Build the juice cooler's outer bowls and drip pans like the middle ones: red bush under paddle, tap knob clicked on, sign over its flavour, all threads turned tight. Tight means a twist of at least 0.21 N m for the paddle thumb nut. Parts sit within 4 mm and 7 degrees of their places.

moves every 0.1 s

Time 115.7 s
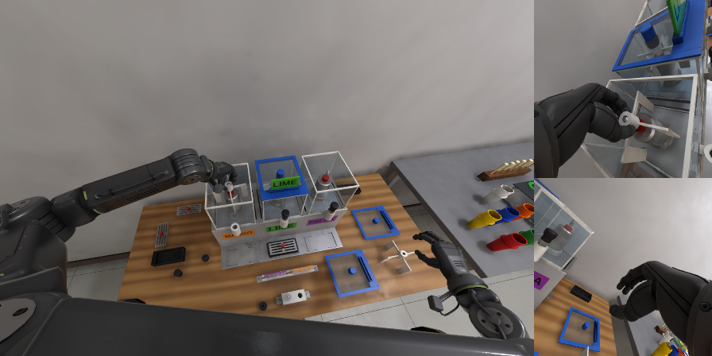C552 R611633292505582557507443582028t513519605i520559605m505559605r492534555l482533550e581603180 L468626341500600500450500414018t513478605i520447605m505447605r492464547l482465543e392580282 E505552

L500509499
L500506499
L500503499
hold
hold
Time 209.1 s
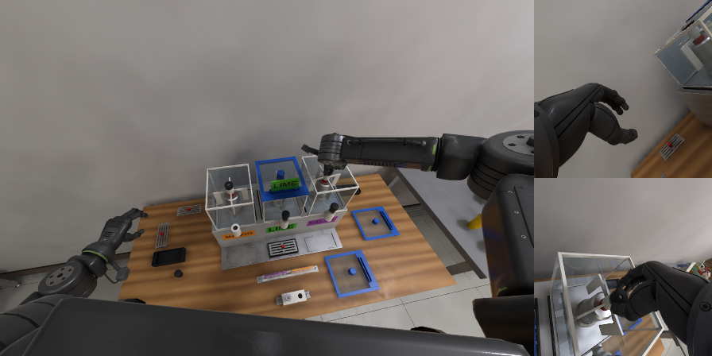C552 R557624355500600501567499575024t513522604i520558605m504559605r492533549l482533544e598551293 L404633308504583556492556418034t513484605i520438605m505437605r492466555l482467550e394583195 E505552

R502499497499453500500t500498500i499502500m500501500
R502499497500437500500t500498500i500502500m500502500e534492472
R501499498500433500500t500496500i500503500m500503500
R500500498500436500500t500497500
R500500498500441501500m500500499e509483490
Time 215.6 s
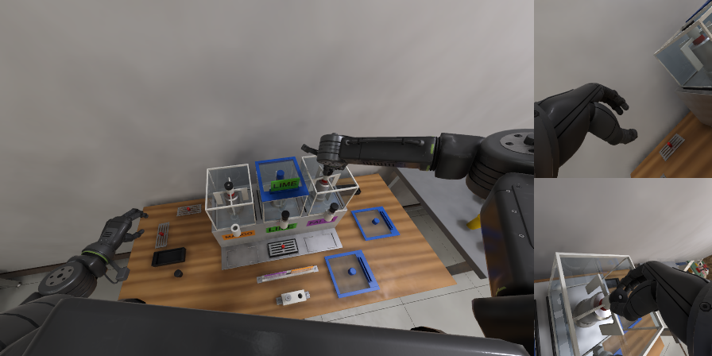C552 R557625355500600501568500573021t514523604i519557605m504557605r492535548l482535543e597552294 L404633308504583556492556418034t513484605i520438605m505437605r492466555l482467550e394583195 E505552

hold
Rt501522492i499486496m501488495
Rt500509498i500494499m500495499
R500499497499498499500t500499500i500501500m499500500r500499501e498494502
R500499497499480499500t500499500i499501500m500501500e508486494
R500499498499458500500t500498500i499501500m500501500
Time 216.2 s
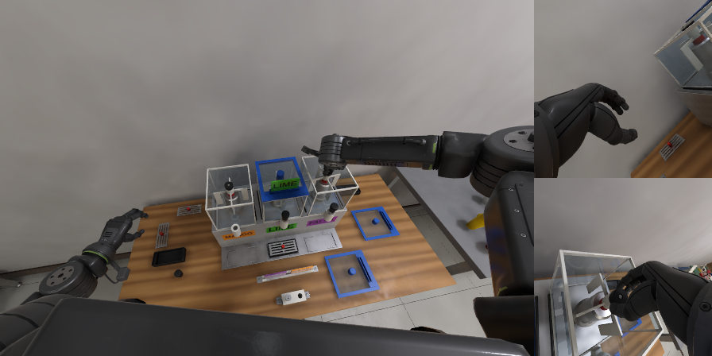C552 R557625355500600500559500581026t515521604i519560606m504559606r492535548l482535543e597550294 L404634308504583556492556418034t513484605i520438605m505437605r492466555l482467550e394583196 E505552

R500499498500440500500t500498500i499501500m500502500
R501499498500433500500t500496500i500503500m500503500
R501499497501435500500t500497500i500503499m500503499
R501499498500439501500
R500499499500445501500t500498500i500499500m500500499l500500501
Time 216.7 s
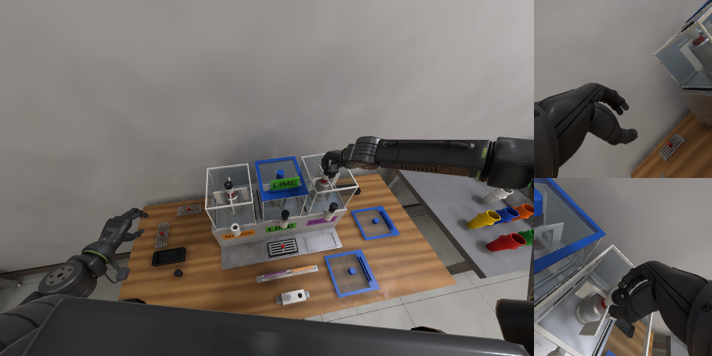C552 R557625355501600498470502595033t514518604i519563605m503564605r492535548l482535543e609546285 L404633309504583556492556418034t513484605i520438605m505437605r492466555l482467550e393583196 E505552

R501498501501452501500m500499500e501496499
R501497502502458501500m501498500e506517495
R501498501502461501500t498501500i501499500m502499500r500499508l501498507e508537493 Le500500500
R502499499500454501500t498507500i501495500m502494500
R501499498500445501500t499509500m501490500
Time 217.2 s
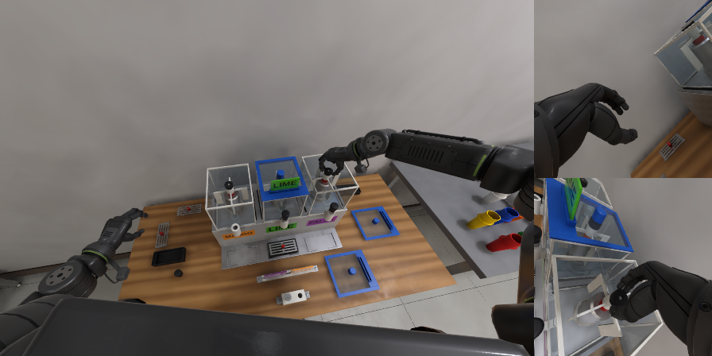C552 R557624355501600499417501556027t513520604i520559605m505560605r492534555l482533549e610553283 L404633309504583556492556418034t513484605i520438605m505437605r492466555l482467550e393583196 E505552

R500499499500436501500t500503500i500495500m500496500
R498500499501433501500i500497499m500499499
R498500498501463501500t500513496i499492498m500494497r500500498l500500499e476510520
R499500498500508501500t501525491i499488496m500489495l500500498
R501499498500546499500t502531487i499487496m499488495r500500497l501500498
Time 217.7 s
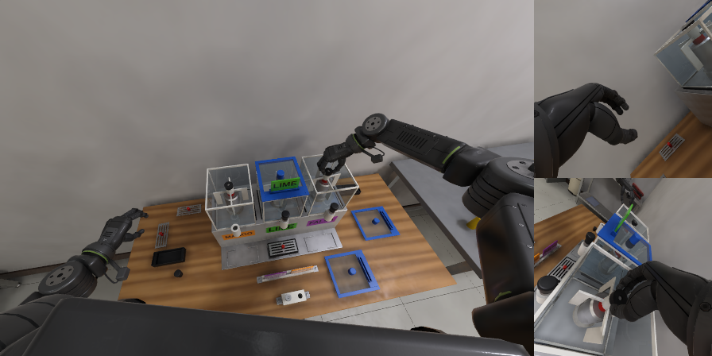C552 R557625355500600499401500511022t513521604i520556605m506557604r492534554l482533549e602562289 L404633308504583556492556418034t513484605i520438605m505437605r492466555l482467550e394583196 E505552

R501499498500562499500t502530488i499489496m499490496l501500498e532475473
R500498498501561500500t501523492i498491497m499491497r500500498l501500498
R499499498501554501500t503524492i498488497m500488496r500500498l500500498
R499499498501548501500t504526490i498486496m500486495r500500498l500500498e506476495
R499499498501547501500t504528489m500485495r500500498l500500498
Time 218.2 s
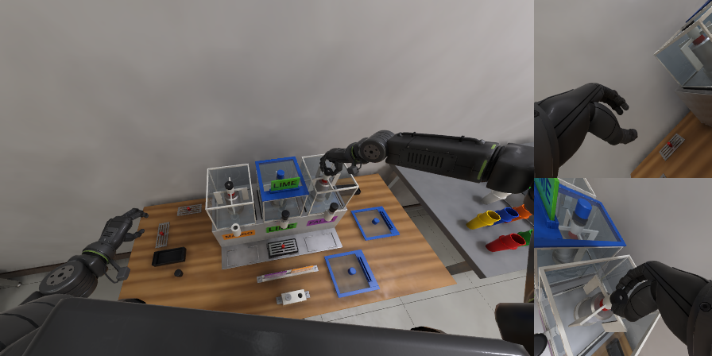C552 R557625355501600499442501581022t512523604i520556605m506558605r492534551l482533546e611550282 L404634309504583556492556418034t513484605i520438605m505437605r492466555l482467550e394583196 E505552

R499499498500550501500r500500498
R500499498501555500500m499485494r500500498l500501498
R500499499501561500500t506528489r500501498
R501499499501566499500
R500499498501569499500e467505530
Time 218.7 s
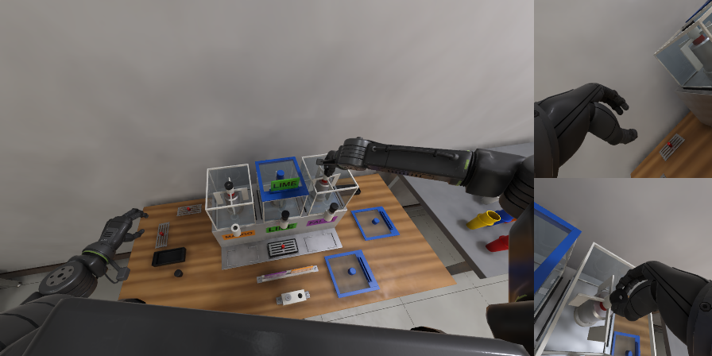C552 R557625355499600500524501597022t513523604i521557605m506559605r492534548l482534544e608555285 L404633308504583556492556418034t513484605i520438605m505437605r492466555l482467550e394583196 E505552

R500499498500565499500t503520493i498489497m499489496e458490535
R500499498500545499500t500506498i499496499m500496499e465483528
R500499497500519499500t499499500i500500499m500501500e479483515
R501499497500483499500t499499500i500501500m500501500
R502499497500455499500t500498500i500502500m500501500
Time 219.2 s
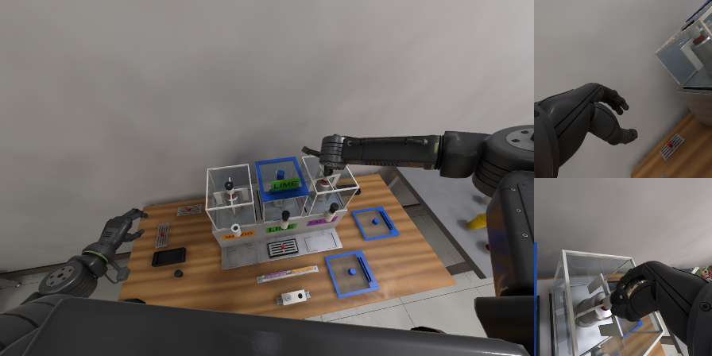C552 R557625355500600500557500582026t512521604i521559605m506561605r492535548l482534544e598550293 L404634308504583556492556418034t513484605i520438605m505437605r492466555l482467550e394583196 E505552

R502499497500438500500t500498500i500502500m500502500e535492472
R502499497500433500500t500496500i500503500m500504500
R501499498500435500500t500497500
R500500498500439501500m500501500
R500499500500446501500m500498500r500500501
